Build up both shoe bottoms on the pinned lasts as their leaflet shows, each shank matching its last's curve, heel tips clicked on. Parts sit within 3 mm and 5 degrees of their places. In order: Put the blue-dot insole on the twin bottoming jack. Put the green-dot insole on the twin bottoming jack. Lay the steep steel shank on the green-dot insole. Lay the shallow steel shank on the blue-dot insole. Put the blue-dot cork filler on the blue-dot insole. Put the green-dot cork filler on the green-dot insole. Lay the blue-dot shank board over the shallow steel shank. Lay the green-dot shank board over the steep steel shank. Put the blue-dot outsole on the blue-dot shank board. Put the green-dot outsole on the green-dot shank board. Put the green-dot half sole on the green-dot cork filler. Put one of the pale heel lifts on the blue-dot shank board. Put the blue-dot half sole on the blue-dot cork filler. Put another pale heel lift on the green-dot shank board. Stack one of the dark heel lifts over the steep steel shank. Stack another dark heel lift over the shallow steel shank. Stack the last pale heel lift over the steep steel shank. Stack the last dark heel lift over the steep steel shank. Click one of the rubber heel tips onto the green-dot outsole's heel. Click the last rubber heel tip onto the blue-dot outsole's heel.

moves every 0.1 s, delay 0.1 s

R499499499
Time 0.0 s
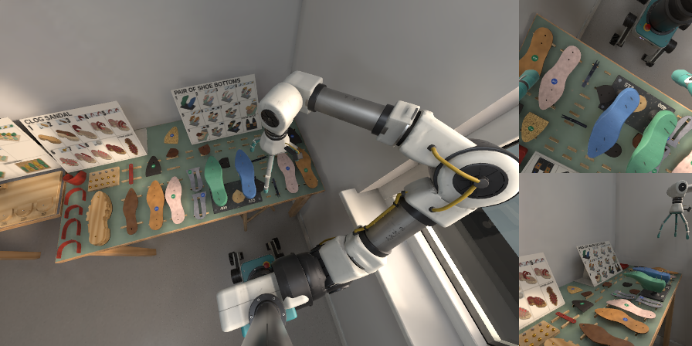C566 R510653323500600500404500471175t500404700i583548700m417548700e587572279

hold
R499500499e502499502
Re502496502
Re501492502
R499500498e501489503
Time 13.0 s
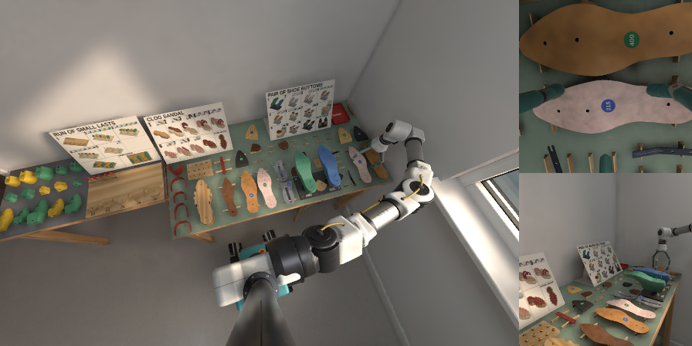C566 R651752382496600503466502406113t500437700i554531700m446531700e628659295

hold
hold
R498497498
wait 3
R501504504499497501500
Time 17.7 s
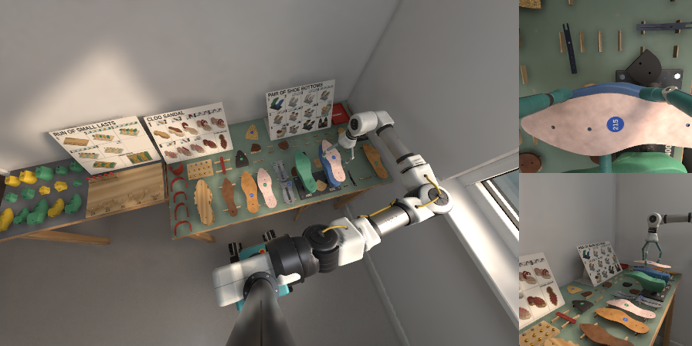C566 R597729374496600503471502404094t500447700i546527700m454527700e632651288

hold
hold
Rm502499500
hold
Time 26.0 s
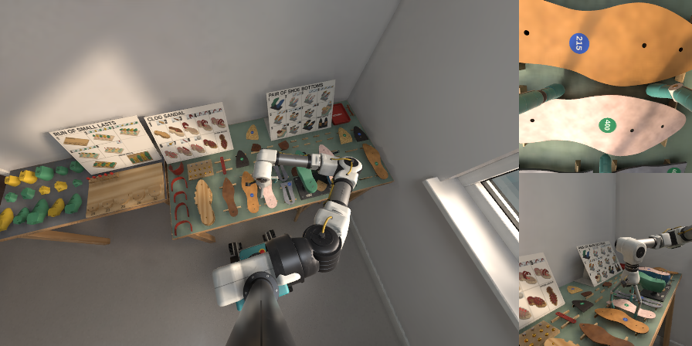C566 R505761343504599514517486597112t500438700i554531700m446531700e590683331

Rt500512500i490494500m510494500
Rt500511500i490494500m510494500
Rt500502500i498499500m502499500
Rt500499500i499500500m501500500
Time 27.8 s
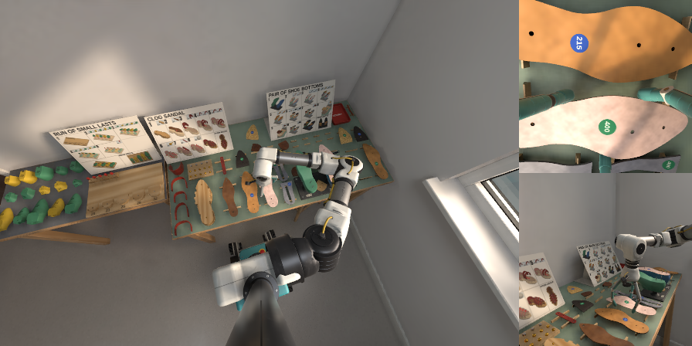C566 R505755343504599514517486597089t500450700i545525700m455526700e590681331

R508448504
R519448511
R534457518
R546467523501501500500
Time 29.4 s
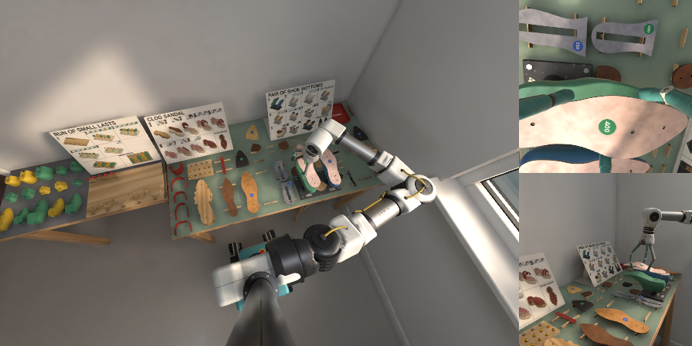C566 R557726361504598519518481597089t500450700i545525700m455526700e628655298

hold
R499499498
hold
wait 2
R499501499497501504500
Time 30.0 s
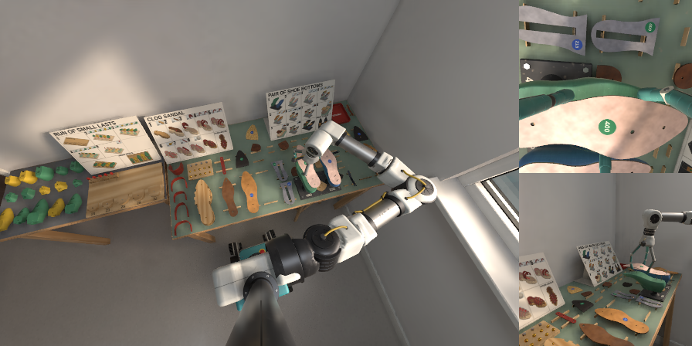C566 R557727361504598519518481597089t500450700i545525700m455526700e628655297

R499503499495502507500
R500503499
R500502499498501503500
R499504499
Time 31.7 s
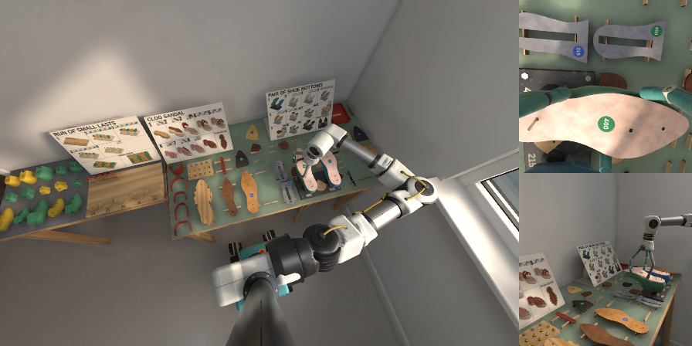C566 R557734361498599514521486597100t500444700i549528700m452528700e628655296

R499497499
R499489499
R499481499
R499475499
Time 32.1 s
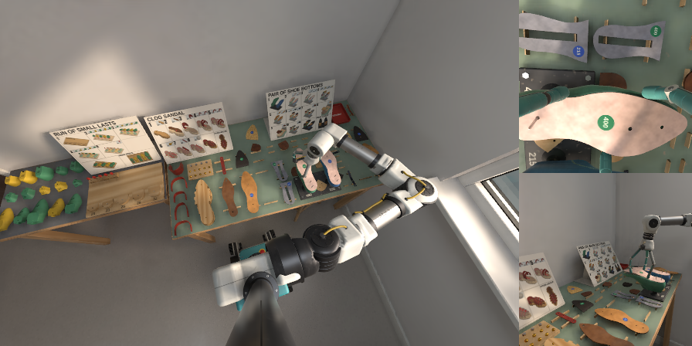C566 R557732361498599514521486597101t500443700i549528700m451529700e628655296

R499476498
R499484498
R499492499
hold
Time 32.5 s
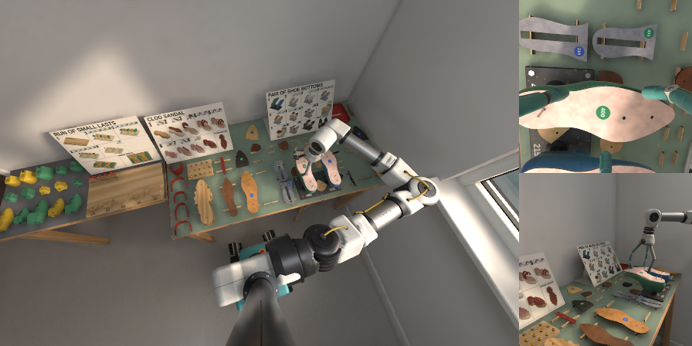C566 R557726361498599514521486597101t500443700i549528700m451529700e629654296

hold
hold
B500501500
B501510500
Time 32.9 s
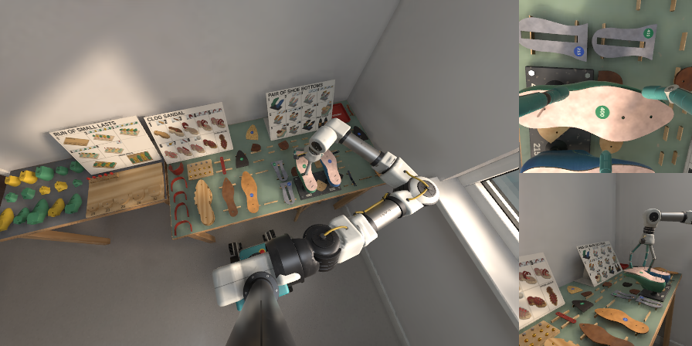C566 R557726361498599514521486597101t500443700i549528700m451529700e628654296

B502524500
B503536500
B502537500
B502527500
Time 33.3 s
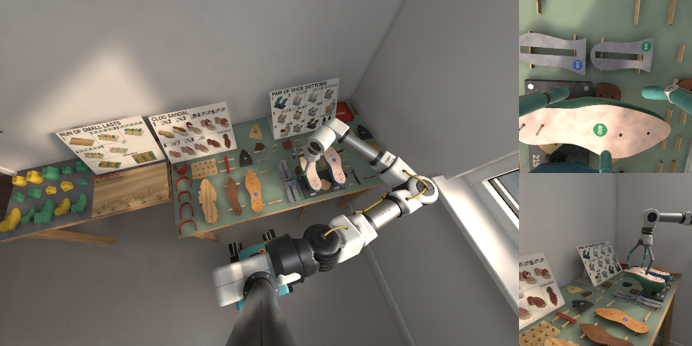C566 R554726360498599514521486597101t500443700i549528700m451529700e625655296

hold
hold
hold
hold
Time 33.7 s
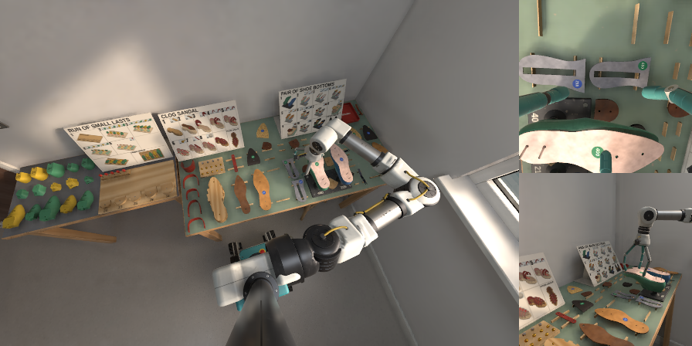C566 R559726362498599514521486597101t500443700i549528700m451529700e632654296

hold
hold
hold
hold
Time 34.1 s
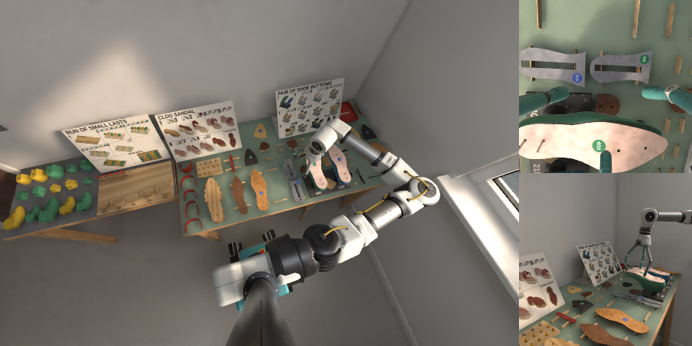C566 R557726361498599514521487597101t500443700i549528700m451529700e628654296

hold
hold
hold
R505493499500501500500t500504500i497498500m503498500
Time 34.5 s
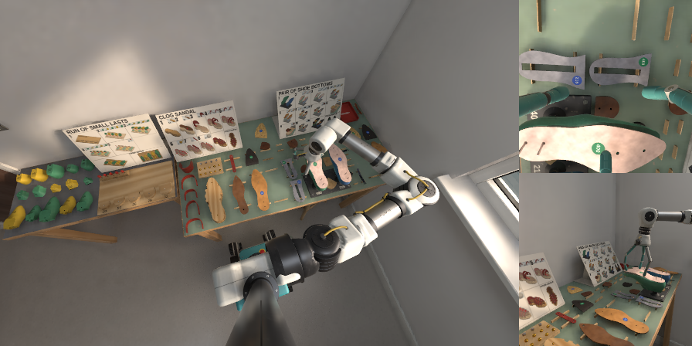C566 R557726361498599514521486597101t500443700i549528700m451529700e629654296

R511489498500504500500t500510500i492495500m508495500
R527490498499512500500t500512500i490494500m510494500
R543496497497522501500t500512500i490494500m510494500
R555501498496532501500t500512500i489494500m510494500
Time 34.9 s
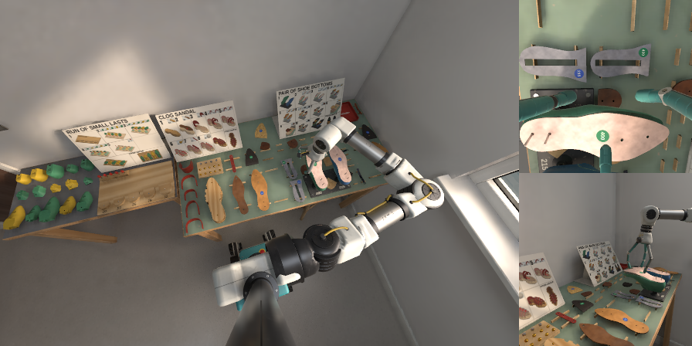C566 R565723360499599513533488594076t500457700i539522700m461523700e631651291

R560503498496539501500t500512500i489494500m510494500
R560503498497543500500t500512500i489494500m511494500
R559503498497544499500t500510500i489494500m511493500
R556502498498545498500t500502499i497498499m503498499
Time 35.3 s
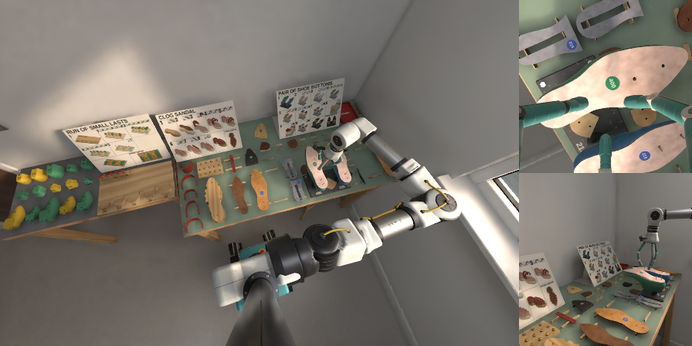C566 R586725360503600508574492567043t500473700i525514700m475514700e634646281

R554502498498545498500t500502500i498499500m502499500
R552502498499546497500t500502499i497498499m503498499
R552502498499546497500t500503500
R553503498500545496500t500500501i499500500m501500500
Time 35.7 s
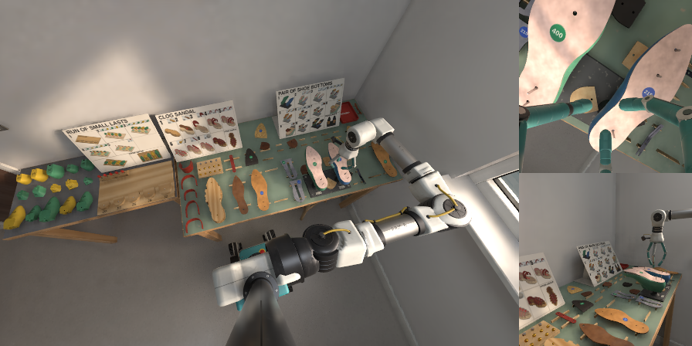C566 R606726359509600502598491518036t500476699i521512699m479512699e635644276

R553502499500545495500t500501500i499500500m501500500e501499496
R551502498501545494500t500501500i501500500m499500500e501502497
R548502498502545494500m500500501
R543504498502545493500
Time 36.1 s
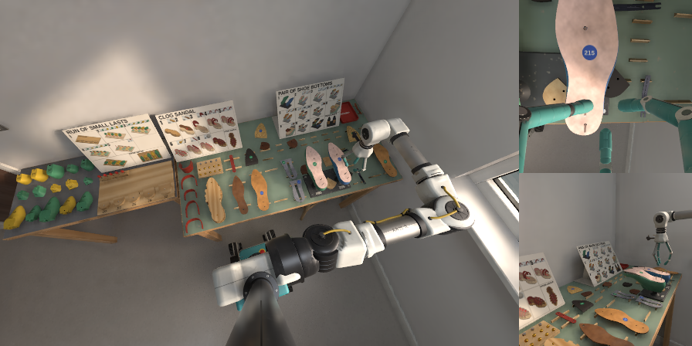C566 R625728358514599496592486464036t500476699i521512699m479512699e635643275

R538507498502542493500t500499500
R540516499502530495500
R543527498501516496500m500500499
R540541497501505498500
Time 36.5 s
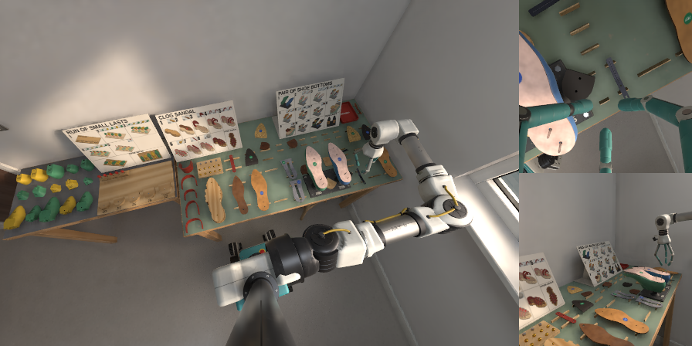C566 R640733358517598491570482431036t500475699i521512699m479512700e635644276

R529549497
R516548499
R507540499
R502524499
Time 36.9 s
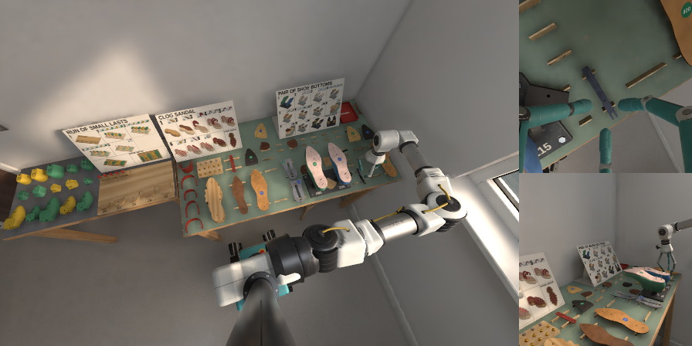C566 R648750358518598491569481430036t500475699i521512699m479512699e634647279

hold
hold
R498498498
hold
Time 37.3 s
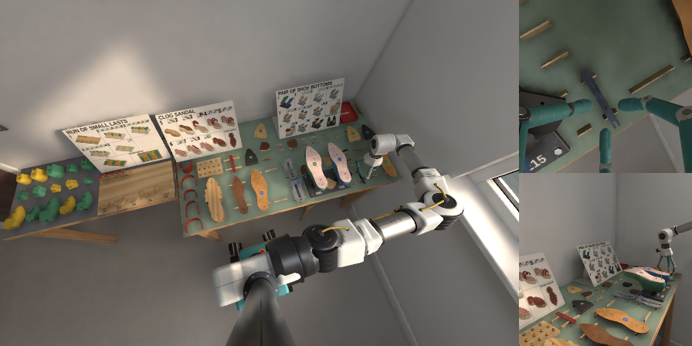C566 R648753358518598492569481430036t500475699i521512699m479512699e634647280

R499497499
R499490499
R499484499500501501500
R500487500500501506500
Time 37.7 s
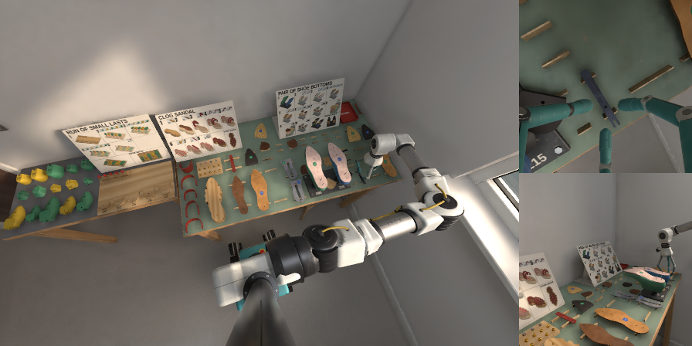C566 R648751358518598492569481430036t500475699i521512699m479512699e634646279

R502497501500501511500
R503510502500501514500
R502520502501502513500
R500524501
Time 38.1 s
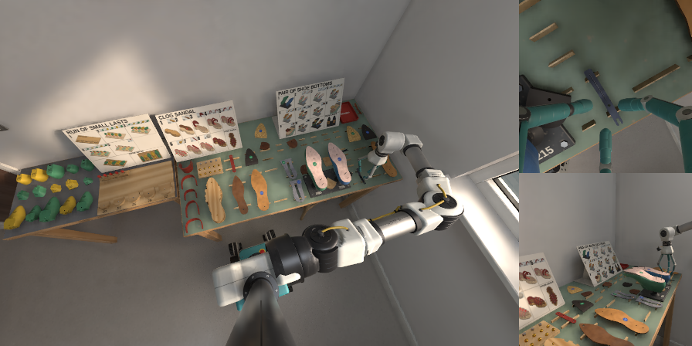C566 R648753359503600491570491429037t500475699i522512699m479512699e634648281

R499525499501501504500
R498522499
R498518499
R499511498
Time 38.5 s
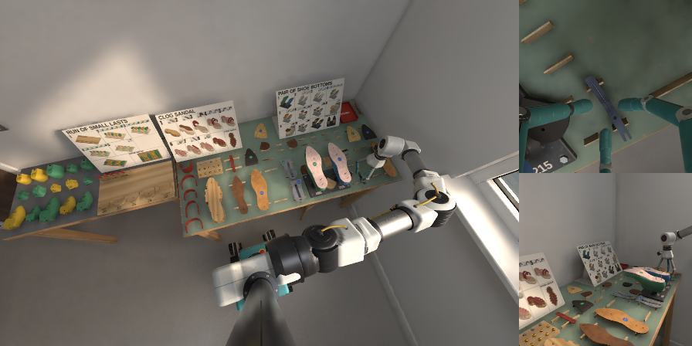C566 R647761359500600492569494428037t500475699i522512699m479512699e633651283

hold
hold
Rt500502500i499500500m502499500
Rt500505500i497499500m503498500
Rm503498500
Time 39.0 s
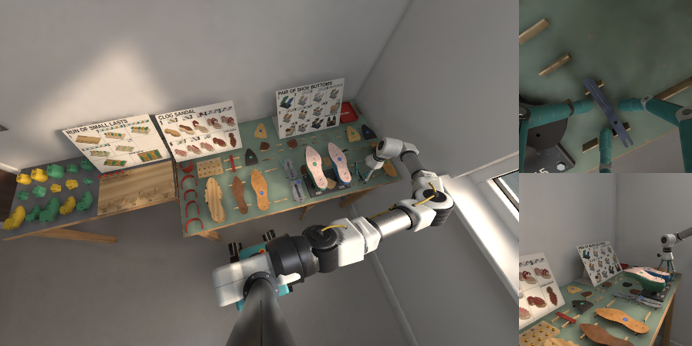C566 R647763359500600492569494428034t500477699i521512699m480512699e633651284

Rt500505500i497498500m503498500
Rt500505500i497498500m503498500
Rt500505500i497498500m503498500
Rt500505500i497498500m503498500
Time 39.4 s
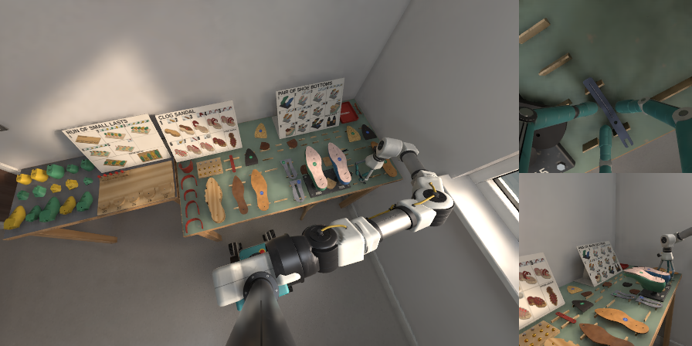C566 R647763359500600492569494428023t500484699i517510699m484509699e633651284

Rt500505500i497498500m503498500
Rt500505500i497498500m503498500
Rt500505500i497498500m503498500
Rt500505500i497498500m503498500
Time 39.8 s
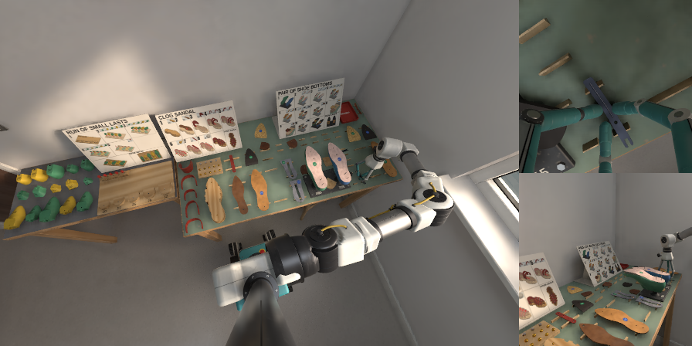C566 R647763359500600492569494428013t500491699i513507699m488507699e633651284

Rt500505500i497498500m503498500
Rt500504500i497498500m503498500
Rt500499500i497498501m503498501
Ri501501501m503498501
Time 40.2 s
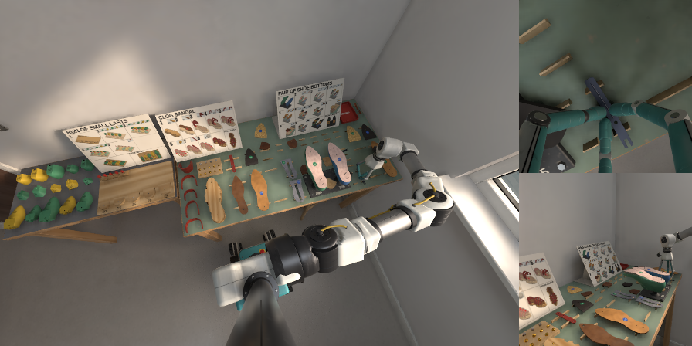C566 R647763359500600492569494428005t500495700i511506699m492504699e633651284

Ri501501500m504498500
R498500499t500502499i498500499m502500499
Rt500506498i494497498m506498497
hold
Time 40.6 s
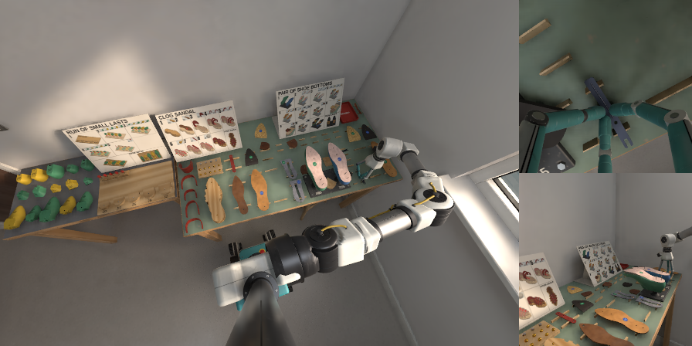C566 R647763359500600492569494428004t500494699i511506699m494503700e633651284

hold
R499498499
R499497499
R499496499
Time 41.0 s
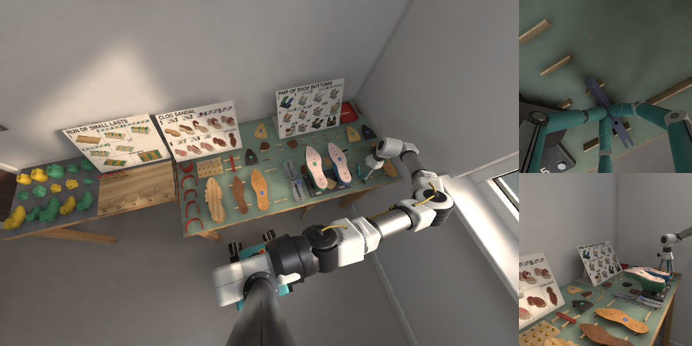C566 R647762359500600492569494428004t500495699i511506699m494503699e633651284

R499494498
R499493498m505497498
hold
hold
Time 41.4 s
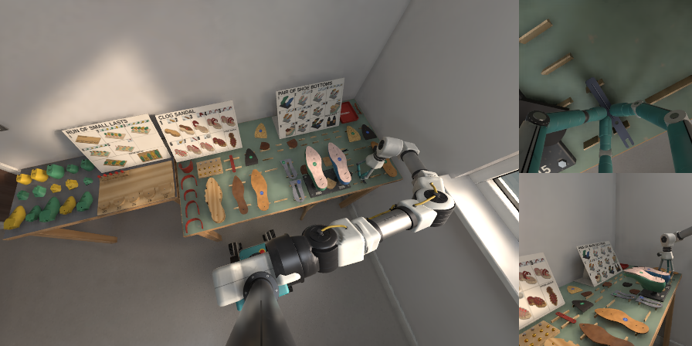C566 R647761359500600492569494428003t500495699i511506699m494503699e633650283

R499498499
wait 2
R499489499
R499478499
R499460499
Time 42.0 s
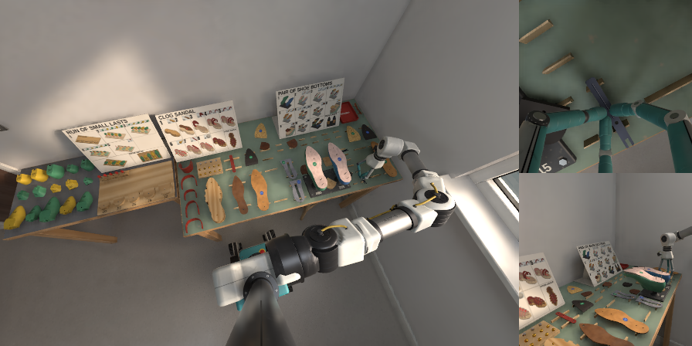C566 R647760359500600492569494428003t500495699i511506699m494503699e633650282

R498447498
R494439497e504492488
R487438496
R472447494500500500500
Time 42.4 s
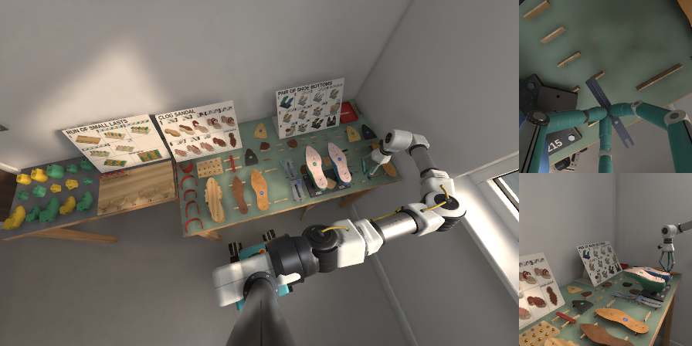C566 R646742359500600493569495428003t500495699i511506699m494503699e635645276

R457458491501500499500
R444474489503500498500
R437484488505500498500
R435492486505500498500
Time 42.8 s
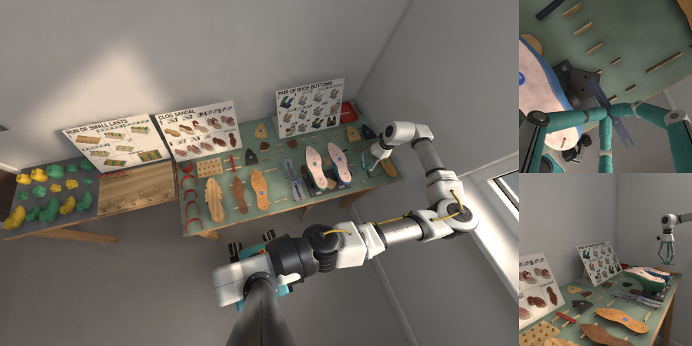C566 R632728356502600495569495428003t500495699i511506699m494503699e636641270

R434494486506500498500e501498492
R434495486506500498500
R433495487506499499500
R434495487505499499500
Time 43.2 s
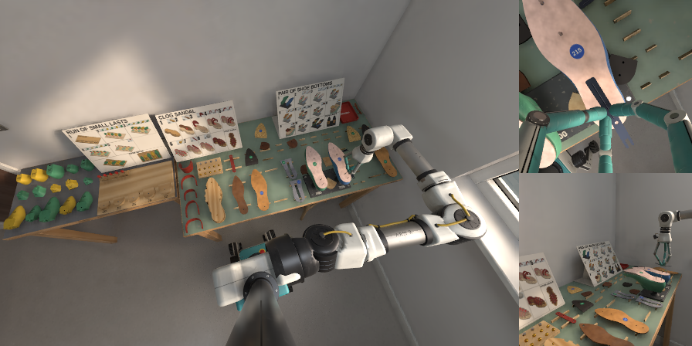C566 R609727353506600503569498428003t500495699i511506699m494503699e636640268

R435495487505499499500
R438495488504500499500
R444496488503500499500
R458503491502500499500
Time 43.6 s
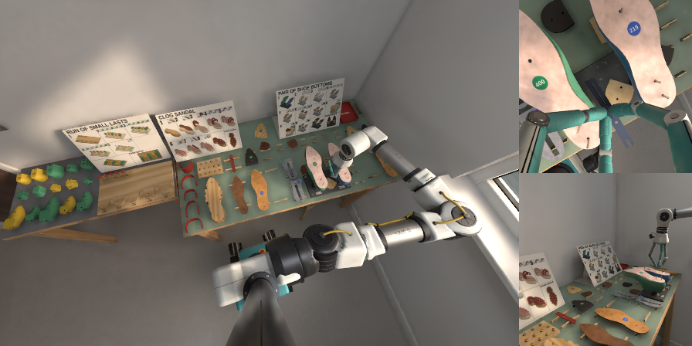C566 R587725349507599509570501428003t500495699i511506699m494503699e636642274

R473509494501500500500
R487509497
R495505498
hold
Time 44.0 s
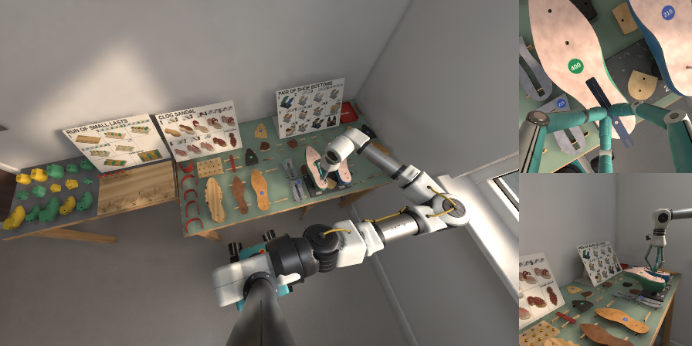C566 R578728348508599510570502428003t500495699i511506699m494503699e635645278

hold
hold
R505497510
R510496523
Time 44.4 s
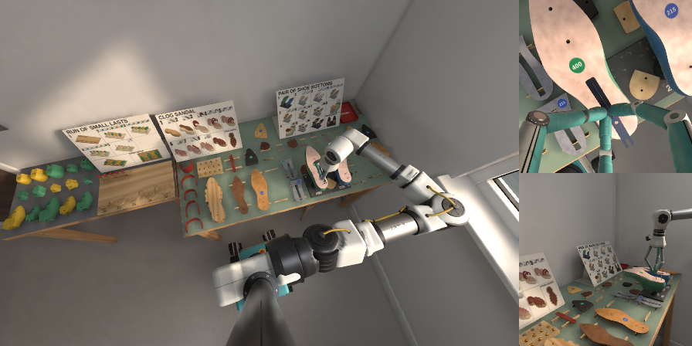C566 R579728348508599510570502428003t500495699i511506699m494503699e635645278

R514495535
R514497539
R513498539
R511500536
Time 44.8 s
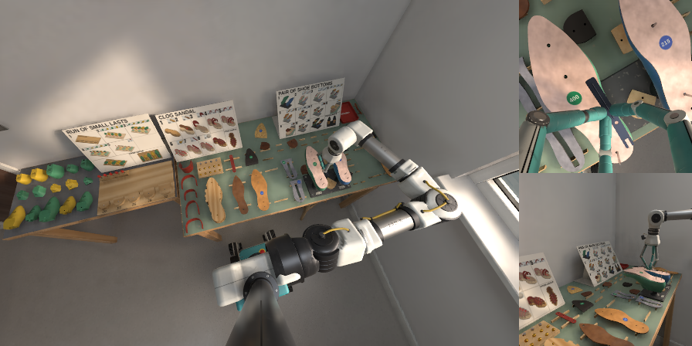C566 R584727361507599509570502428003t500495699i511506699m494503699e633648285

R508502532
R506503527
R504501517
hold
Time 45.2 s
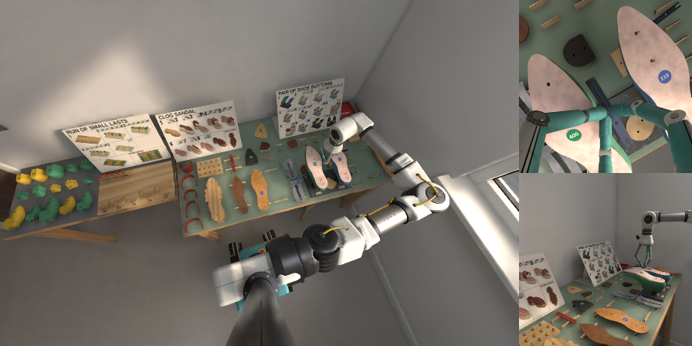C566 R586729371507599509570502428003t500495699i511506699m494503699e631652290

R500498501
hold
hold
hold
hold
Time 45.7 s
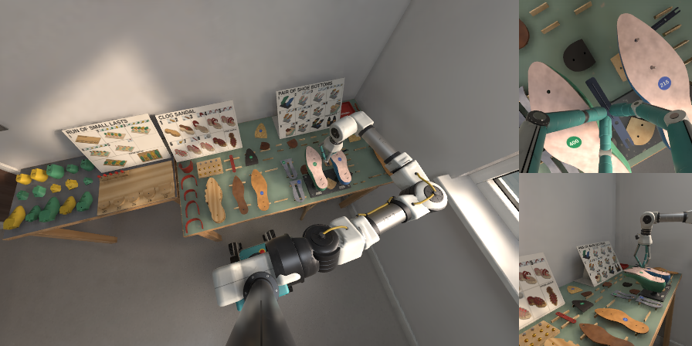C566 R587729372508599510570502428003t500495699i511506699m494503699e631652291

R499503499
R498507499
R497508498
R495505498
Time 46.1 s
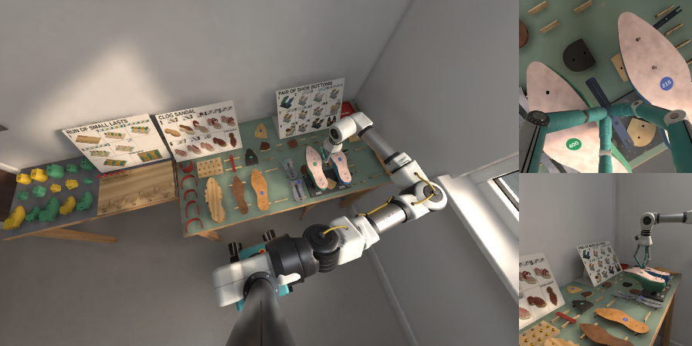C566 R586731372508599510570502428003t500495699i511506699m494503699e630653291

R495501497
R495500498
R496499498
R496499498
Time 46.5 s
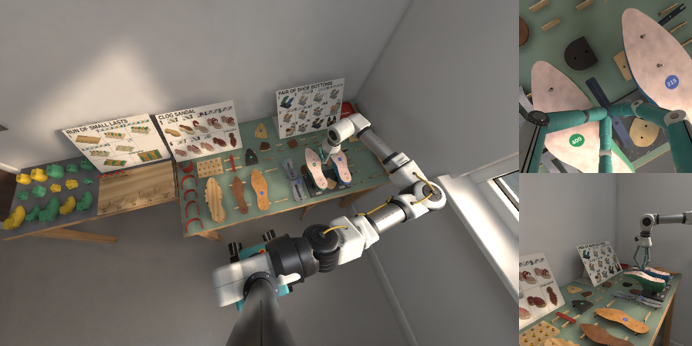C566 R585732372508599510570502428003t500495699i511506699m494503699e630653292

R497498498
R497498498
hold
hold
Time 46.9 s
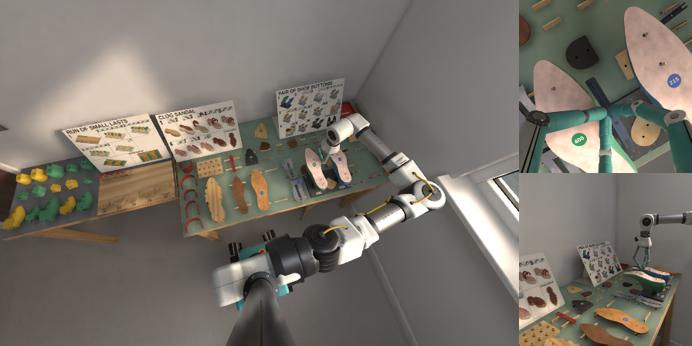C566 R584732372508599510570502428003t500495699i511506699m494503699e630653292

hold
R499492488
R498486478
R495485467
R492490463
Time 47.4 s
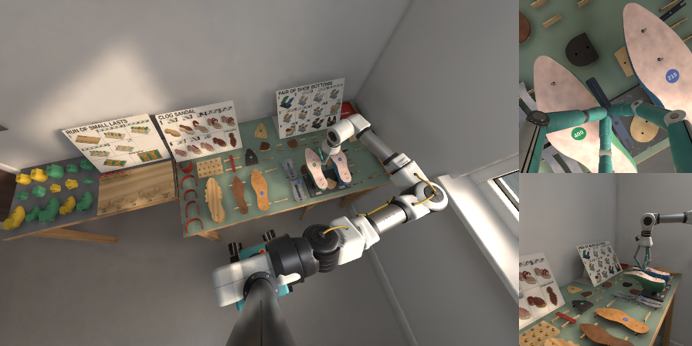C566 R584729367508599510570502428003t500495699i511506699m494503699e632650287

R488496461
R487499461500500501500
R487500463
R489500467e506492480
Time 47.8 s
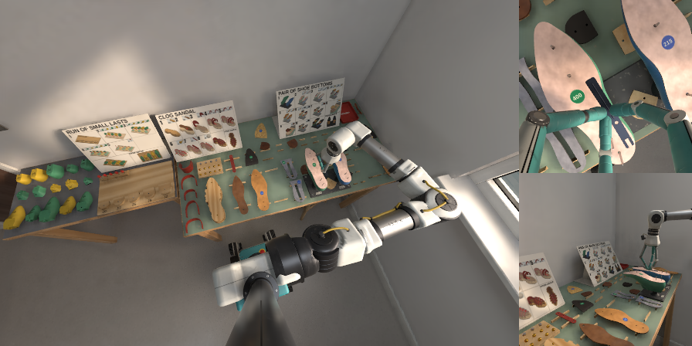C566 R580728354507599511570503428003t500495699i511506699m494503699e634645280

R492499478
R496499489
hold
hold
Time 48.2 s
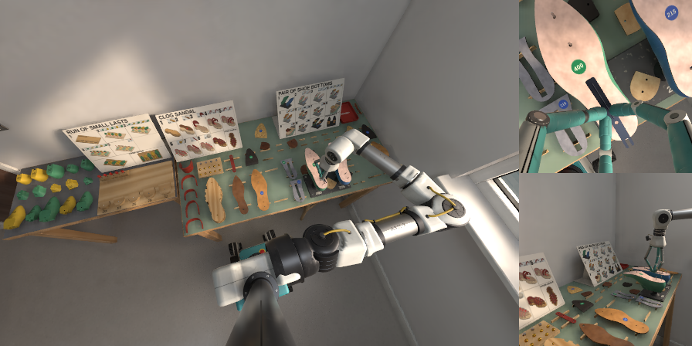C566 R578728348507599511570503428003t500495699i511506699m494503699e635645278

hold
R499501499
R498504499
R498508499
